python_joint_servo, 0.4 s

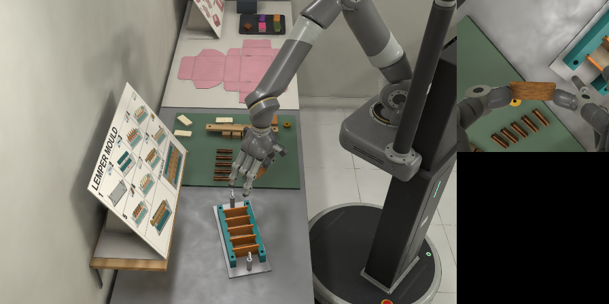R joints -32 28 37 116 -38 50 -20, 272 431 124, 0 1 -100, -2 100 1, 47, tips 0 -37 160, 30 95 176, 0 34 162, -30 96 175. Torso joints 709. Base. Camera -472 1307 1269, 52 -52 -68, -72 -70 -2
arm.servo_j([-0.563, 0.494, 0.651, 2.023, -0.662, 0.869, -0.342])
arm.gripper.move(0.047)
arm.move_thumb(0.000, -0.037, 0.160)
arm.move_index(0.030, 0.095, 0.176)
arm.move_middle(0.000, 0.034, 0.162)
arm.move_ring(-0.030, 0.096, 0.175)
torso.move(0.709)
base.move(0.000, 0.000, 0.000)

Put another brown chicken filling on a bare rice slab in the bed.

arm.servo_j([-0.874, 0.623, 0.524, 1.786, -0.674, 0.955, 0.170])
arm.gripper.move(0.033)
arm.move_thumb(0.000, -0.031, 0.157)
arm.move_middle(0.000, 0.024, 0.159)
arm.move_ring(-0.030, 0.095, 0.176)
